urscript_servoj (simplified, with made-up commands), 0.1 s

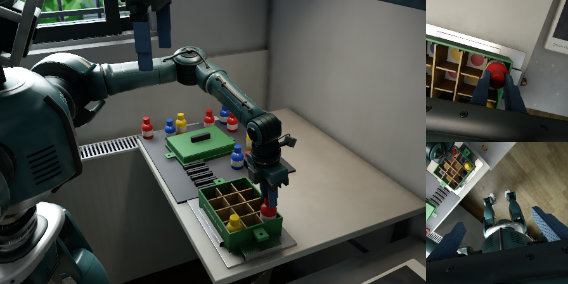R joints 158 6 -118 67 -23 107 -127, 351 -25 1410, 0 0 -100, 0 -100 0, 110. L joints 96 29 -108 80 90 -76 -94, 559 169 979, 11 8 -99, 56 -83 0, 23. Torso joints 455. Base. Camera 529 -637 1597, -12 86 -49, 99 13 -1
right: servoj([2.7627, 0.1073, -2.0652, 1.1624, -0.3993, 1.8604, -2.2238])
right: rq_move(0)
left: servoj([1.6781, 0.4995, -1.8851, 1.3930, 1.5710, -1.3191, -1.6483])
left: rq_move(203)
set_torso([0.455])
set_base([0.000, 0.000, 0.0000])

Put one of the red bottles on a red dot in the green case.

right: servoj([2.7636, 0.1096, -2.0653, 1.1687, -0.3993, 1.8565, -2.2224])
left: servoj([1.6506, 0.4886, -1.9184, 1.3816, 1.5575, -1.2685, -1.6407])
left: rq_move(214)
set_torso([0.456])
set_base([0.000, 0.000, 0.0001])
